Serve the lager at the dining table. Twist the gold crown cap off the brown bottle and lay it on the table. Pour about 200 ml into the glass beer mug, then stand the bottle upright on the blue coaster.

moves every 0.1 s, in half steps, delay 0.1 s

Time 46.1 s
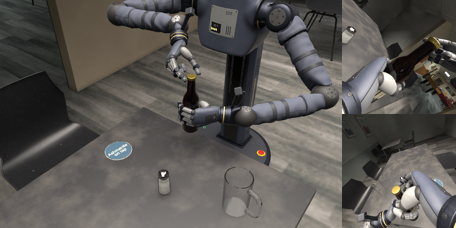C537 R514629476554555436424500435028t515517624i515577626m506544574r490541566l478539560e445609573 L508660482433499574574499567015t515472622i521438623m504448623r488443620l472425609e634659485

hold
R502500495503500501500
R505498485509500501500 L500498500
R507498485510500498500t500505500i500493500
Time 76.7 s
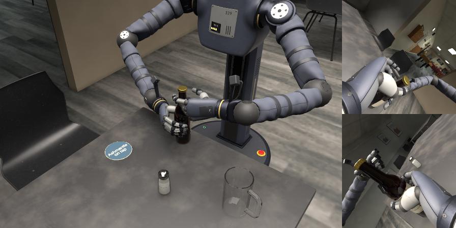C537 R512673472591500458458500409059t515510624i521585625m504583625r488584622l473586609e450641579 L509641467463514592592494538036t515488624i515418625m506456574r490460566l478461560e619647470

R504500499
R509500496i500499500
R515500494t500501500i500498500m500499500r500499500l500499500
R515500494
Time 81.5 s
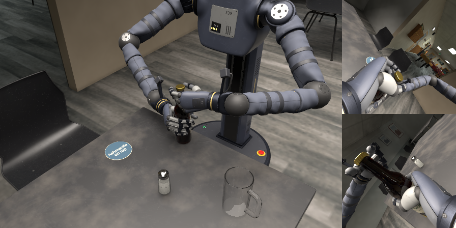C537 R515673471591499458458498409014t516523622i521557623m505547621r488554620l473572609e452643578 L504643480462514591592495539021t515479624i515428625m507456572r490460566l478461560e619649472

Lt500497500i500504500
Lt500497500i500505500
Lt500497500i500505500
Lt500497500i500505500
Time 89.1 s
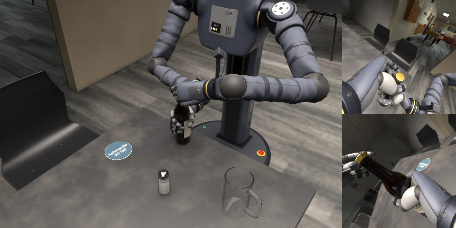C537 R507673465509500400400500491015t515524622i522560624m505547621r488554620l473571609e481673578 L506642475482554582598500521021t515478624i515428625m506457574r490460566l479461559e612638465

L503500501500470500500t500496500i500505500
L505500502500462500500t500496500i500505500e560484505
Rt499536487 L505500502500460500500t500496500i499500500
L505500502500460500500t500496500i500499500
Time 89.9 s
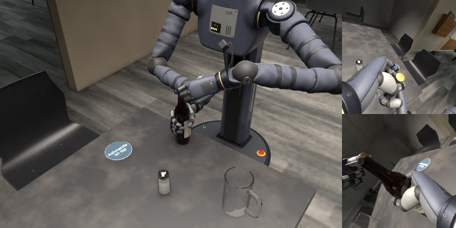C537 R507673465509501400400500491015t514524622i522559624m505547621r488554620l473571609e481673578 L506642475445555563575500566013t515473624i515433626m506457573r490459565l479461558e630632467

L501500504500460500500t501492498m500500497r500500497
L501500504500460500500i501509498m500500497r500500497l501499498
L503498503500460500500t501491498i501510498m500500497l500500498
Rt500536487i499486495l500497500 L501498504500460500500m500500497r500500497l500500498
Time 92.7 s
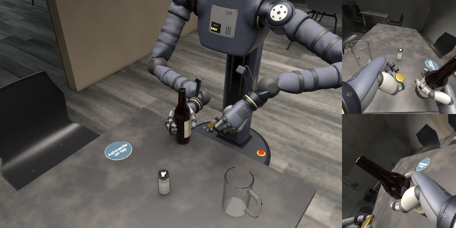C537 R507673465509500400400500491053t514509624i522578626m504577625r488578622l472583609e481673578 L532671452437572529542500591014t516474624i515435625m506455562r490458556l478458551e651627476

Rt501494500i499508500m500509500r500509500l500505500 L515576471497508493500
Rr500505500 L512570476498506494500
Rt500492500i500508500m500508500r500508500l501503500 L508562486499502496500t500496499i500503499
Rt500495500 L502554495t500498500i500501500r500499500
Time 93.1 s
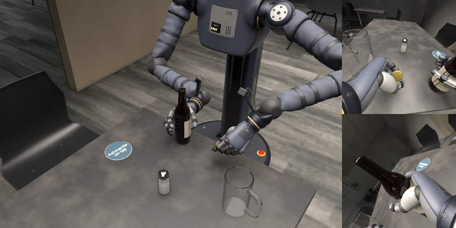C537 R507673465509500400400500491068t515503624i521586626m504586625r488587622l472588609e481673578 L534686447442575531547500588001t516466622i517443623m506455562r490457555l478458550e649631476

Rt500495500i500506500m500507500r500506500l501503499 L500546500499500498500t500499500i500500501
Ri500506500m500506500r500506500l500505499 L500536500m500500501r500500501l500500501
Ri500506500m500506500r500506500l500505498 L500526500t499501501i499499501m500501502
R500500504t500498500i500505500m500505500r500506500l499506498 L500516500i499499501m500500502r500501502
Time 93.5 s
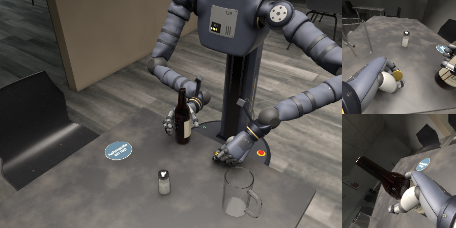C537 R507673465509500400400500491080t515498624i521593626m504593625r488594622l473592608e481673578 L535694447442575531547500588002t516465623i517443624m507455562r490457556l478458551e648634477

R498496522t500497500i500504500m500504500l499506498 Lt499505501i499495501m500500503l500501501
R495490544m500503500 L500502500500500500500t499505501i499494501m500500505r500502506l501502505
R492486563 L502484499504500505500t499515501i499483501m500501508r500501505l501502507
R490482576e464502556 L502458499507500512500t498520501i499479501m500501504l501501504e511468496
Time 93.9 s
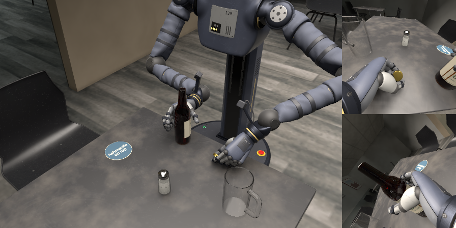C537 R506672472509500400400500491088t515495624i521598626m504598625r488598622l472598606e480674582 L534695447441575531547500588007t516469624i516438625m507455567r490459560l478460554e647635477

R479476587501494502500e443488571 L500432500509500518500t499515500m500500502r500500502l500500502
R466470590503486501500e426474586 L500426504512502521500t500501500i500500499m500500504r500500502l500500502
R456468581505482502500e420460588 L494442513514502525500t500503500i500498500r500500502
R455470566505480502500e424450582 L491460516514502525500t500511500i500490500r500500502
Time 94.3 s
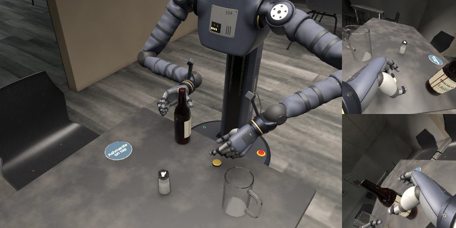C537 R501667490516502401401500484088t515495624i521598626m504598625r488598622l472597606e468672597 L534681448432564537547500588028t515483624i515423625m507456573r490459564l478460558e650628476

R455472557503480503500e430442580 L489474517513502523500t500521500i500479500e503500503
R456472553503480503500 L487482516513500523500t500518500i500482500r500501501l501501501e507526512
R455472551505478502500 L485492523513500523500r500501501e507554523
R453472552505478502500 L481492524513502523500
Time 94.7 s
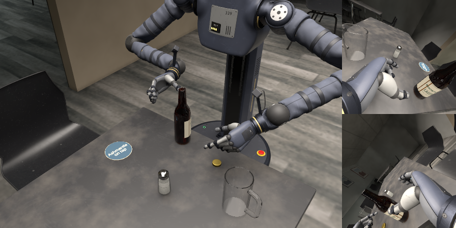C537 R491660504532507406405499468088t515495624i521598626m504598625r488598622l472597606e451656618 L531675452422545543548499588060t515504624i515401626m507456574r490460566l479461560e652631478

R447468558507474502500 L481496529514502527500
R442464562508472503500 L480500531516500530500
R442464561506472504500 L480502531516500530500
R447468557505474502500 L481500529515500529500
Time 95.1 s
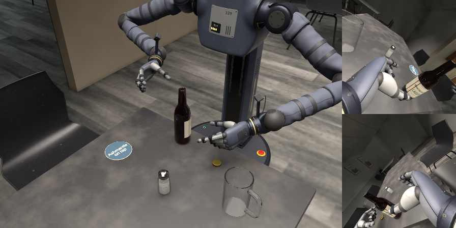C537 R482654515547512413412499452088t515495624i521598626m504598625r488598622l472597606e444640634 L527674458416527547549499587061t515505624i515401626m507456574r490460566l479461560e651646486

R452474548505478502500 L482502526514500525500
R458476542505480502500 L483504523513500523500
R467480536505484502500 L484502521512502519500
R475486529505488502500 L487502518508502516500
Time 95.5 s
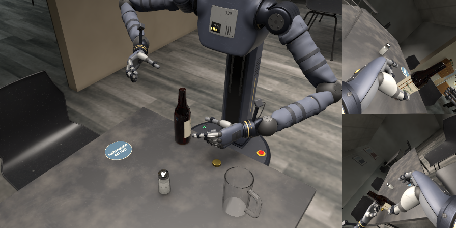C537 R472648526561516423422500438088t515495624i521598626m504598625r488598622l472597606e446621653 L523674464413505550550499587061t515505624i515401626m507456574r490460566l479461560e645667501

R487494516503492501500 L493500509504500509500
R495498504
hold
hold
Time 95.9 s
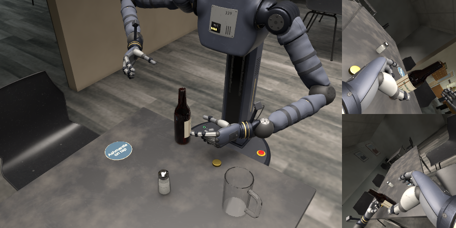C537 R470648529564518425424500435088t515495624i521598626m504598625r488598622l472597606e447619656 L522674465413500550550500587061t515505624i515401626m507456574r490460566l479461560e643670504

hold
hold
Lm500500501
Lt500502500i502498500m499499514r500500504l500500501
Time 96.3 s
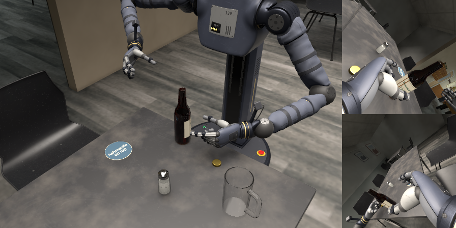C537 R470648529564518425424500435088t515495624i521598626m504598625r488598622l472597606e447619656 L522674465413500550550500587061t515505624i515401626m507456575r490460566l479461560e643670504

Lt500505499i504495499m498488534r499500526l501502516
Lt500506499i505494499m497457547r497469552l499488539
Lt500505499i504496499m498446535r497438549l493455545
Lm500453516r498437527l492434525
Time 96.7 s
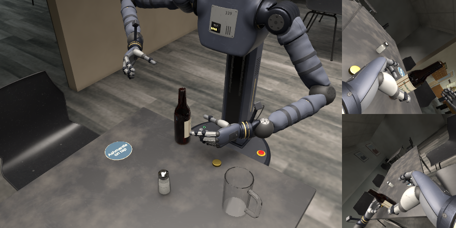C537 R470648529564518425424500435088t515495624i521598626m504598625r488598622l472597606e447619656 L522674465413500550550500587088t515511623i520396625m504421624r488434618l478450600e643670504

Lm500474502r500467506l495452505
Lm500488500r500486498l499475493
L501500502i500501500m500499499r500496499l500495498
L489500506t500496501i500504501m500504499r500501499l500500501
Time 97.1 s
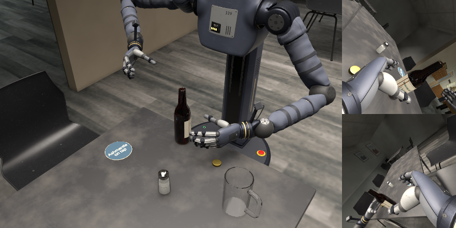C537 R470648528564518425424500435088t515495624i521598626m504598625r488598622l472597606e447619656 L522674465413500550550500587096t515512623i521395624m504395626r487397622l472400604e643670504

L475500514i500506501l500500501
L461498521t500494501i500505501m500504500r500504500l500502501
L453500528t500490502i500505501m500502501r500502500
L449500530t500498500i501500500m500501500
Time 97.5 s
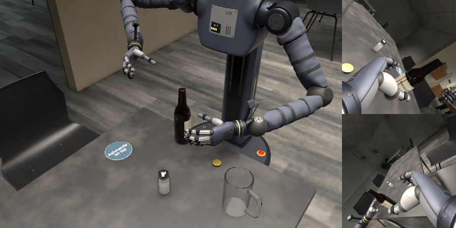C537 R470648528564518425424500435088t515495624i521598626m504598625r488598622l472597606e447619656 L516673469413500550550500587091t515506624i520401626m504400625r487400622l472401605e640671503

L449500528t500492501i500504500m500503500
L452500527t500502500i500499500m500500499
L458500524t500502499m500501500l500501501
L464500522t500500499i500503499m500505500r500509500l500505502
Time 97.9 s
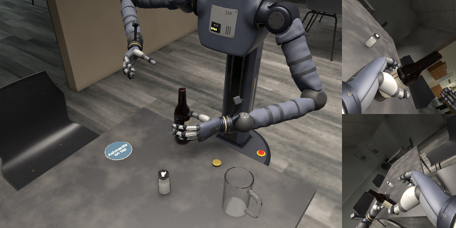C537 R470648528564518425424500435088t515495624i521598626m504598625r488598622l472597606e447619656 L504674475413500550550500587086t515503625i521402626m504402625r487401622l472403606e633673500

L468500518t500493499i500509499l500504502
L477500513t500496500i500504500m500506501r500504500l500502501
Lt500496500i500504500m500505500r500503500l500502501
Lt500496500i500503500m500502500
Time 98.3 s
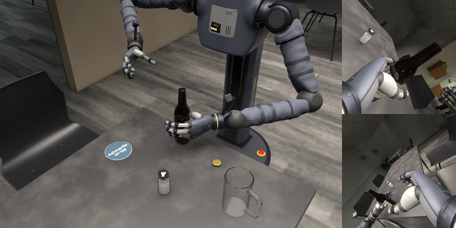C537 R470648528564518425424500435088t515495624i521598626m504598625r488598622l472597606e447619656 L499674478413500550550500587075t515498624i521408625m504408625r487408622l472407608e629673498

Lt501487500i500508500m500503499r500506500l500503501
Lt500496500i500505500m500505500l500505501
Lt500496500i500505500r500504500l500506501
Lt500497500i500505500m500505501r500505500l500505500
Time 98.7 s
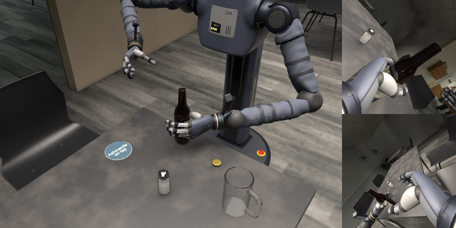C537 R470648528564518425424500435088t515495624i521598626m504598625r488598622l472597606e447619656 L499674478413500550550500587061t515490625i521415625m504413625r487414622l473412609e629673498

Li500505500m500505500r500505500l500505500
Li500505500m500505500r500505500l500504500
Lt500497500i500505500m500505500r500505500l500505500
Lt500496500i500505500m500505500r500505500l500504500
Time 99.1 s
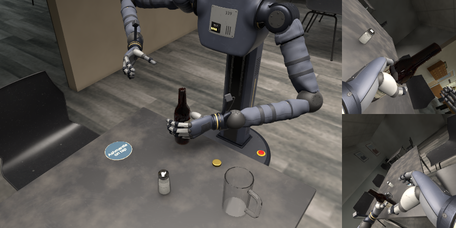C537 R470648528564518425424500435088t515495624i521598626m504598625r488598622l472597606e447619656 L499674478413500550550500587052t515487625i521421625m504419625r487419622l472418609e629673498

Li500505500m500505500r500505500l500504500
Lt500502500i500505500m500505500r500505500l500499500
Li500505500m500505500r500506500l500499500
Li500505500m500505500r500506500
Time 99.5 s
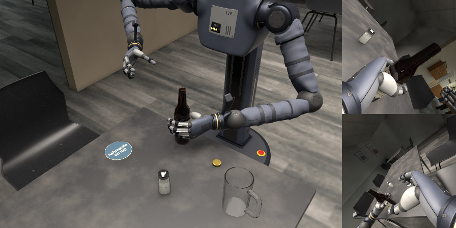C537 R470648528564518425424500435088t515495624i521598626m504598625r488598622l472597606e447619656 L499674478413500550550500587045t515487625i521428625m504426625r488427622l472420609e629673498

Li500505500m500505500r500506500
Li500505500m500505500r500506500
Li501500500m500505500r500506500
Lm500505500r500506500
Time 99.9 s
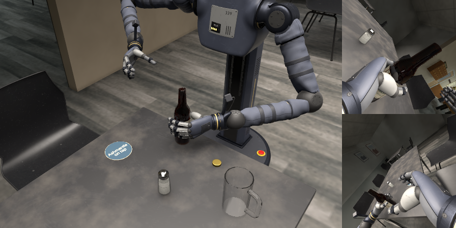C537 R470648528564518425424500435088t515495624i521598626m504598625r488598622l472597606e447619656 L499674478413500550550500587041t515488625i521432626m504431625r488433622l472420609e629673498

Lm500505500r500506500
Lm500505500r500506500
L500500500m500505500r500506500
Lm500505500r500501499
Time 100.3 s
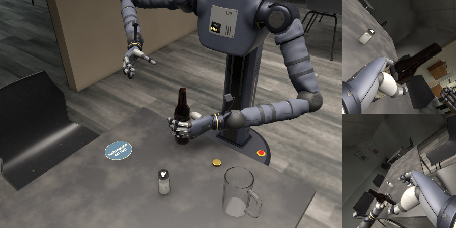C537 R470648528564518425424500435088t515495624i521598626m504598625r488598622l472597606e447619656 L499674478413500550550500587039t515488625i521431626m504437625r487440622l472420609e629673498

Lm500505500
Lm500505500
Lm500505500
Lm500506500
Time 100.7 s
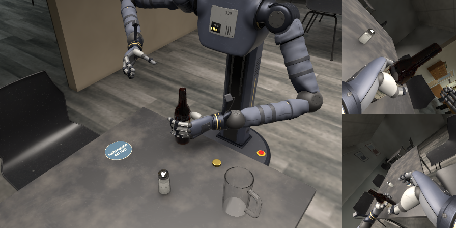C537 R470648529564518425424500435088t515495624i521598626m504598625r488598622l472597606e447619656 L499674478413500550550500587036t515488625i521431626m504444626r487440621l472420609e629673498

Lt500494500i499502500m500501500
Lt501476496i499510497m500504497r500502500l500501500
Lt503460489i499518494m500508494r500504499l500502500
Lt504455484i499521492m501513492r501506498
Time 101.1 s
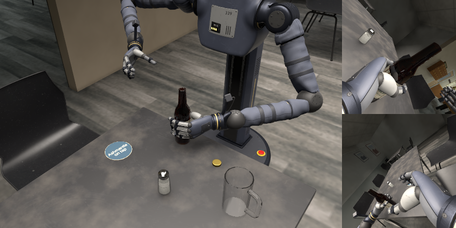C537 R470647529564518425424500435088t515495624i521598626m504598625r488598622l472597606e447619656 L499674478413500550550500587025t516481624i521435624m504445625r487440622l472420609e629673498

Lt503463487m501513493r501508497l500503500
L500490500t502468489i500516495l500503500
L500470500l500503500
L508456486504498500500t501469490l501503500
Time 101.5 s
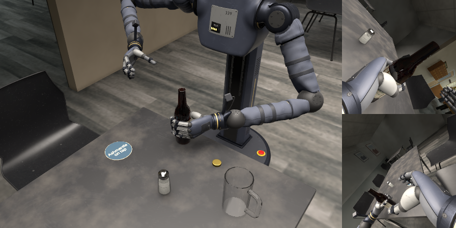C537 R470648528564518425424500435088t515495624i521598626m504598625r488598622l472597606e447619656 L499673478413500550550500587016t517473621i520438622m504447623r487442621l472423609e629672497

L522456468513494500500
L539468449522490500500
L549480432528486500500
L555492424532484499500
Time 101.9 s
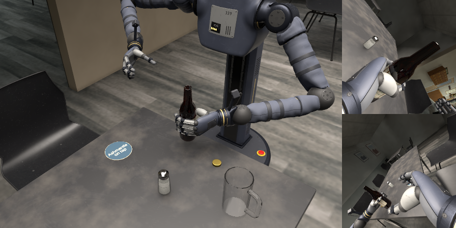C537 R470648528564518425424500435088t515495624i521598626m504598625r488598622l472597606e447619656 L505665470411494544545490589016t517474621i521438622m504447623r487442621l473423609e634664490

L556496421532484499500
L556500421532484499500
L555500424532484499500
L552500427533486498500
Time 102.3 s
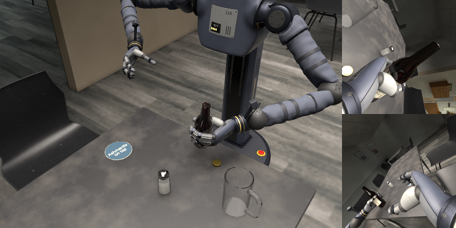C537 R470648528564518425424500435088t515495624i521598626m504598625r488598622l472597606e447619656 L516664452406486531534468588016t517474621i521438622m504447623r487442621l473423609e642658489

L549502430533486498500t500469490i500515497r501507497l500503500
L542502437534488500500
L537502445534488500500
L527502458535492502500i499517494m501511495r501506498l500503500
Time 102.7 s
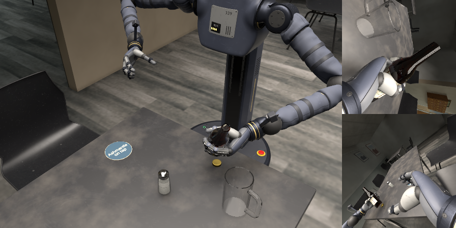C537 R470648528564518425424500435088t515495624i521598626m504598625r488598622l472597606e447619656 L527665436404479516525444579017t516474621i521437624m504447623r488443620l473424609e649648485

L517502472535496502500e504470483
L508500486536498504500
L503498492536498504500i500515496l500503500
L500496496533500502500
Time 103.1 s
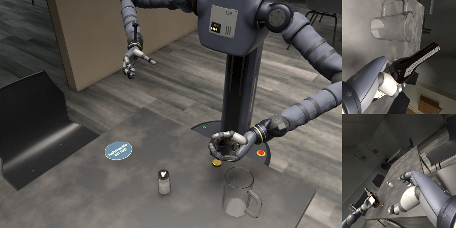C537 R470648528564518425424500435088t515495624i521598626m504598625r488598622l472597606e447619656 L529665432404473507526426562016t516474621i520438622m503447623r488443620l472425609e649643482

L500492496529500502500
L501490497525500503500e501482491
L502492499524500502500e502488495
L500492500520500501500e502488495
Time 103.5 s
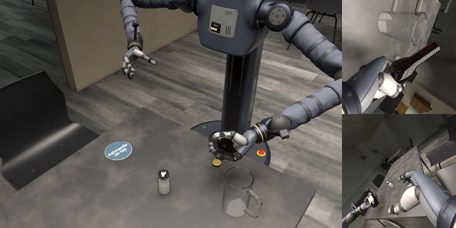C537 R470648528564518425424500435088t515495624i521598626m504598625r488598622l472597606e447619656 L529664431405469502528417549016t516474621i520438623m503447623r488443620l472425609e649639480

L500490500517500500500e502486493
L500494500513500500500e500490496
Le501492497
Le499496498
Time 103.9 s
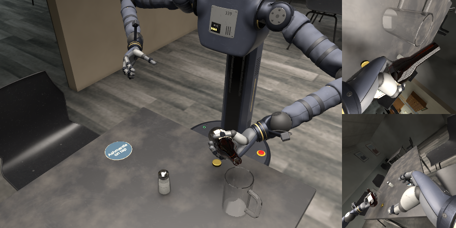C537 R470648528564518425424500435088t515495624i521598626m504598625r488598622l472597606e447619656 L529663430405469499528413540016t516474621i520438623m503447623r488443620l472425609e649638479

L501498502e501494497
Le501494497
Lt500470491i500515496r501507497l500503500e501494497
Le499496498
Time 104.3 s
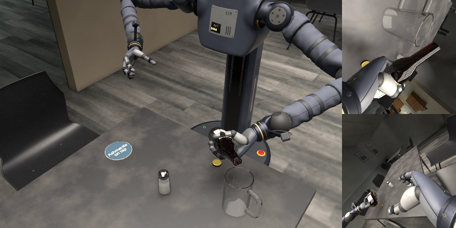C537 R470648528564518425424500435088t515495624i521598626m504598625r488598622l472597606e447619656 L529663430405469499528413540016t516474621i520438623m503447623r488443620l472425609e649638479

hold
hold
L497490503514498503500
L493482505528496506500
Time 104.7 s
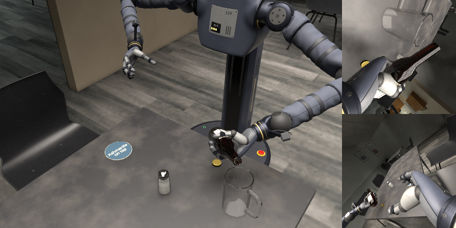C537 R470648528564518425424500435088t515495624i521598626m504598625r488598622l472597606e447619656 L529662430405468497529412537017t515474621i521438623m503447623r488443620l472425609e649638479

L495476504532496505500
L500476504531498503500t504464486i499519494m502512496r500501500l500504501
L501476502527500503500
L501480502524500502500
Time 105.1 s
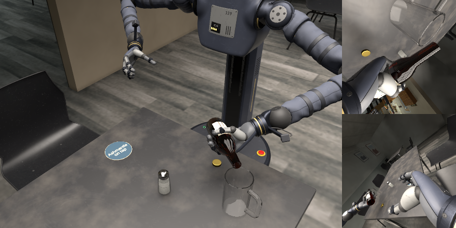C537 R470648528564518425424500435088t515495624i521598626m504598625r488598622l472597606e447619656 L528658431407466489532407519016t516473621i520438623m503447624r488442620l472425609e649633477

L500482500520500501500
L500484500515500501500
L502486499511500500500
L502486499511500500500
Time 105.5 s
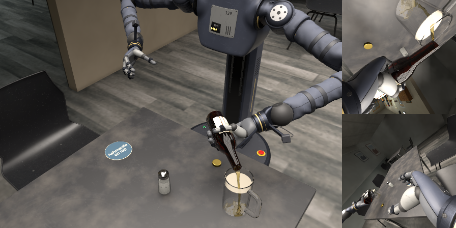C537 R470648528564518425424500435088t515495624i521598626m504598625r488598622l472597606e447619656 L528655430407466484533406506015t518473621i520438623m504447625r488442620l472426609e650629476

L500488500509500501500
L500488500509502501500
L500490500507502502500
L501490497506500500500
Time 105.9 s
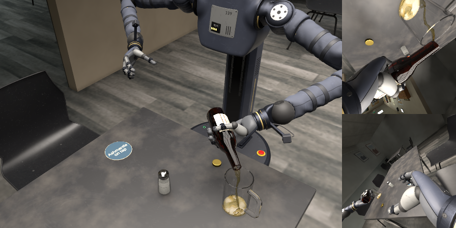C537 R470648528564518425424500435088t515495624i521598626m504598625r488598622l472597606e447619656 L528653430408466482535406500015t518473621i520438623m504447625r488442620l472426609e650628476

L500494500
L500492500502500499500
L501496502502500499500
L502496499502500499500
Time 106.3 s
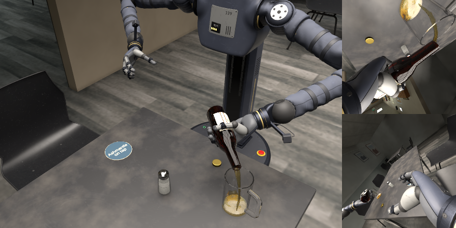C537 R470648528564518425424500435088t515495624i521598626m504598625r488598622l472597606e447619656 L528652430408466481535406498015t518473621i520438623m504447625r488442620l472426609e650627475

L502498499502500499500
hold
L501498502
hold
